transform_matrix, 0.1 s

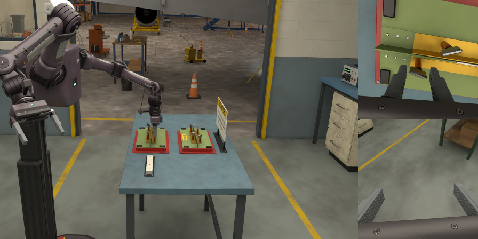R 227 -672 445, 59 -54 -60, -67 -74 1, 110. L 497 317 88, 0 -1 -100, -14 99 -1, 35. Base. Camera 653 -1698 853, 0 95 -31, 100 2 3
right matrix: 0.452 -0.667 0.592 0.227 -0.390 -0.745 -0.542 -0.672 0.803 0.014 -0.596 0.445; gripper: 0.110
left matrix: -0.990 -0.144 0.000 0.497 -0.144 0.990 -0.007 0.317 0.001 -0.007 -1.000 0.088; gripper: 0.035
base: 0.000 0.000 0.000

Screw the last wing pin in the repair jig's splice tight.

right matrix: 0.451 -0.667 0.593 0.227 -0.389 -0.745 -0.542 -0.672 0.803 0.014 -0.596 0.445
left matrix: -0.836 -0.548 0.001 0.497 -0.548 0.836 -0.006 0.317 0.003 -0.006 -1.000 0.088
